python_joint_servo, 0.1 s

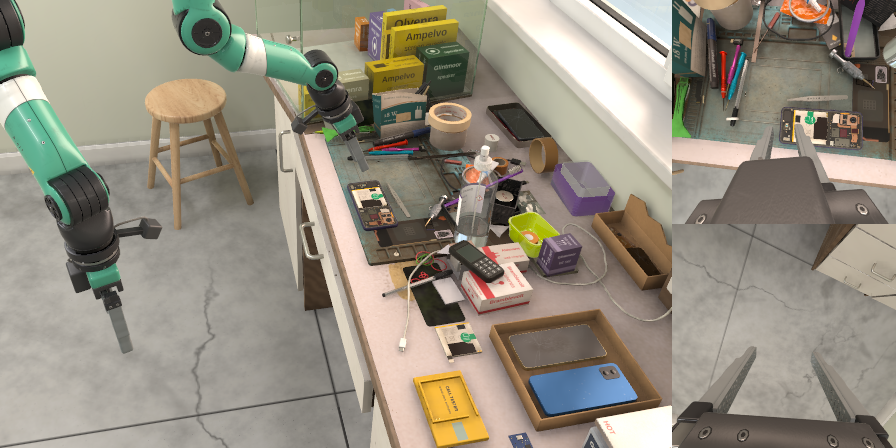R joints -30 45 1 1 -45 107, 335 -5 862, 1 2 -100, 98 21 1, 80. L joints 94 -5 74 -1 -45 2, -23 503 836, -4 39 -92, 100 9 0, 30. Torso joints 488. Base. Camera 1064 105 1616, -73 24 -64, 29 96 2
right.servo_j([-0.520, 0.783, 0.024, 0.013, -0.793, 1.875])
right.gripper.move(0.080)
left.servo_j([1.637, -0.095, 1.284, -0.014, -0.790, 0.029])
left.gripper.move(0.030)
torso.move(0.488)
base.move(0.000, 0.000, 0.000)

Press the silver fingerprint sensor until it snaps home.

left.servo_j([1.637, -0.097, 1.285, -0.015, -0.788, 0.030])
